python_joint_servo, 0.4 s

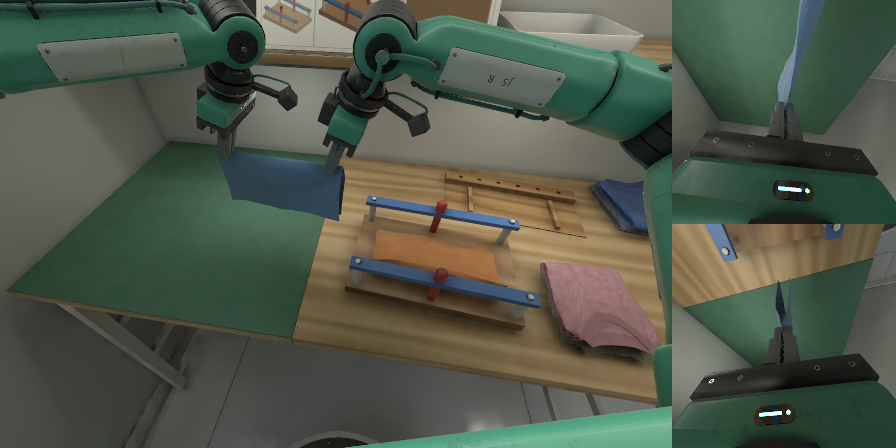R joints 102 33 -84 107 -81 79 5, 559 -41 225, 17 31 -93, -94 34 -5, 2. L joints 114 26 -103 92 95 -99 -47, 628 149 223, 16 31 -94, -94 34 -5, 2. Torso joints 542. Base. Head -6 46. Camera 136 -8 514, 69 -7 -72, -10 -99 0
right.servo_j([1.783, 0.583, -1.460, 1.867, -1.421, 1.380, 0.084])
right.gripper.move(0.002)
left.servo_j([1.994, 0.452, -1.796, 1.610, 1.658, -1.736, -0.817])
left.gripper.move(0.002)
torso.move(0.542)
base.move(0.000, 0.000, 0.000)
head.move(-0.100, 0.800)

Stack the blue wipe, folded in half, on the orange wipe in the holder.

right.servo_j([1.774, 0.783, -1.439, 1.989, -1.347, 1.424, 0.014])
right.gripper.move(0.003)
left.servo_j([1.981, 0.307, -1.761, 1.585, 1.741, -1.755, -0.698])
torso.move(0.544)
head.move(-0.098, 0.799)
